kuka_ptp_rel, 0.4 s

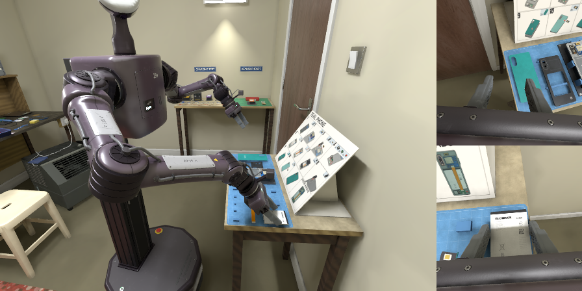R joints 64 41 -92 94 -29 -42 -73, 607 -113 25, 66 11 -75, 17 -99 0, 61. L joints -35 55 43 131 -68 -24 -93, 432 377 166, 63 -9 -77, -14 -99 0, 50. Torso joints 731. Base. Camera 559 -687 535, -23 88 -42, 97 24 -2

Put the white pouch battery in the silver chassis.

R: PTP_REL {A1 -0.35, A2 -4.24, A3 3.05, A4 3.48, A5 -7.06, A6 -6.51, A7 5.93}
R: GRIP(58.5)
L: PTP_REL {A1 -0.02, A2 -0.04, A3 0.05, A4 0.01, A5 -0.02, A6 0.02, A7 -0.02}
